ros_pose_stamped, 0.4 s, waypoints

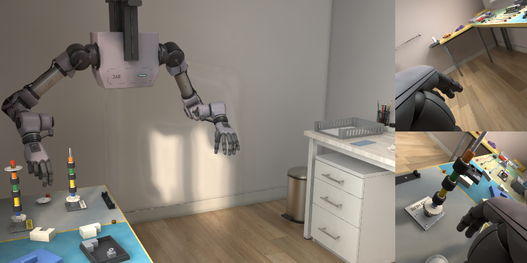R 434 -440 854, -1 0 -100, 99 17 -1, 67, tips 15 6 124, 24 88 125, 5 88 125, -11 40 66, -27 38 59. L 402 307 861, 21 -17 -96, -97 4 -22, 96, tips 15 12 123, 26 -105 124, 5 -106 125, -16 -106 122, -40 -102 103. Base. Camera 2036 -574 1379, -88 41 -22, 42 91 0
right_pose: {position: {x: 0.4344, y: -0.4404, z: 0.8537}, orientation: {x: -0.644, y: -0.765, z: 0.002, w: 0.004}}
right_gripper: {position: 0.0669}
right_thumb: {thumb_x: 0.0150, thumb_y: 0.0059, thumb_z: 0.1242}
right_index: {index_x: 0.0242, index_y: 0.0879, index_z: 0.1255}
right_middle: {middle_x: 0.0050, middle_y: 0.0878, middle_z: 0.1251}
right_ring: {ring_x: -0.0113, ring_y: 0.0400, ring_z: 0.0657}
right_little: {little_x: -0.0271, little_y: 0.0377, little_z: 0.0594}
left_pose: {position: {x: 0.4020, y: 0.3067, z: 0.8609}, orientation: {x: -0.679, y: 0.722, z: -0.136, w: 0.017}}
left_gripper: {position: 0.0960}
left_thumb: {thumb_x: 0.0150, thumb_y: 0.0120, thumb_z: 0.1231}
left_index: {index_x: 0.0259, index_y: -0.1054, index_z: 0.1244}
left_middle: {middle_x: 0.0050, middle_y: -0.1062, middle_z: 0.1253}
left_ring: {ring_x: -0.0161, ring_y: -0.1063, ring_z: 0.1217}
left_little: {little_x: -0.0397, little_y: -0.1020, little_z: 0.1032}
base: {forward: 0.0000, left: 0.0000, turn_left: 0.000}

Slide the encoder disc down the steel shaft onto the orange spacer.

right_pose: {position: {x: 0.4272, y: -0.4462, z: 0.8155}, orientation: {x: -0.603, y: -0.798, z: 0.001, w: 0.000}}
right_gripper: {position: 0.0668}
right_thumb: {thumb_x: 0.0151, thumb_y: 0.0058, thumb_z: 0.1242}
right_index: {index_x: 0.0241, index_y: 0.0869, index_z: 0.1255}
right_middle: {middle_x: 0.0050, middle_y: 0.0879, middle_z: 0.1252}
right_ring: {ring_x: -0.0114, ring_y: 0.0400, ring_z: 0.0657}
right_little: {little_x: -0.0271, little_y: 0.0377, little_z: 0.0591}
left_pose: {position: {x: 0.4025, y: 0.3071, z: 0.8611}, orientation: {x: -0.679, y: 0.721, z: -0.136, w: 0.017}}
